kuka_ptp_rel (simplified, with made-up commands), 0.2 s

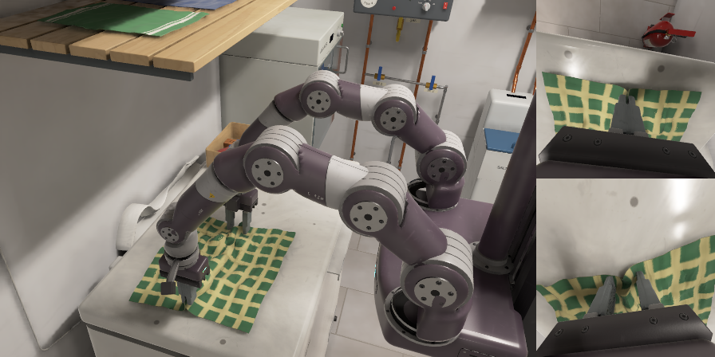R joints -5 49 21 70 6 39 -86, 538 -131 19, -1 6 -100, -100 5 1, 38. L joints -1 47 18 76 6 39 -95, 538 166 43, 0 -7 -100, 100 -2 1, 3. Torso joints 737. Base. Camera 162 770 812, 26 -80 -54, -95 -32 2

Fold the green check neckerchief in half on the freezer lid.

R: PTP_REL {A1 -0.04, A2 0.43, A3 0.04, A4 -0.24, A5 0.03, A6 -0.22, A7 0.00}
L: GRIP(1.9)
